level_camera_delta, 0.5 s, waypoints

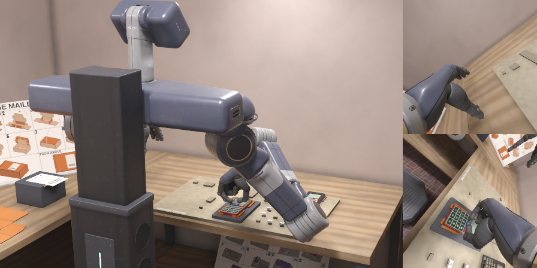R 94 722 1742, 16 99 4, -86 12 50, 7, tips 17 32 107, 18 63 109, 7 44 70, -9 41 62, -21 40 56. L -175 598 1946, 11 97 23, -43 26 -86, 96, tips 15 12 123, 21 -106 124, 4 -106 125, -13 -107 122, -28 -104 102. Base. Camera 760, 0 28 96, 100 2 0

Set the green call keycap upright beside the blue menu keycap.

R686493453499501521499t500501500i500500499m499500504r499500503l500500503 L501500500 B500500500
